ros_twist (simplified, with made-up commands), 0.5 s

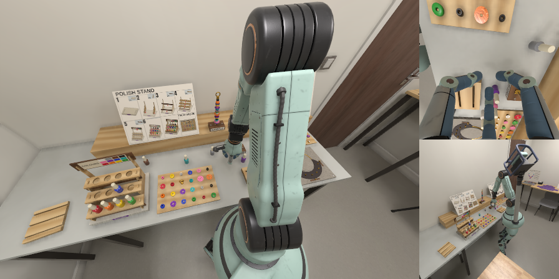R 258 -210 927, 2 0 -100, 58 -81 2, 29, tips 0 -23 147, 20 11 147, -19 11 146. Base. Head -43 49. Camera 27 157 1557, 48 -45 -75, -68 -73 0

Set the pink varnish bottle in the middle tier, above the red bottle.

twist: {linear: {x: -0.092, y: -0.263, z: -0.024}, angular: {x: 0.01, y: 0.03, z: -0.12}}
gripper: {position: 0.030}
thumb: {thumb_x: 0.000, thumb_y: 0.000, thumb_z: 0.000}
index: {index_x: 0.000, index_y: 0.000, index_z: 0.000}
middle: {middle_x: 0.000, middle_y: 0.000, middle_z: 0.000}
cmd_vel: {linear: {x: 0.000, y: 0.000}, angular: {z: 0.000}}
head: {pan: 0.00, tilt: 0.00}
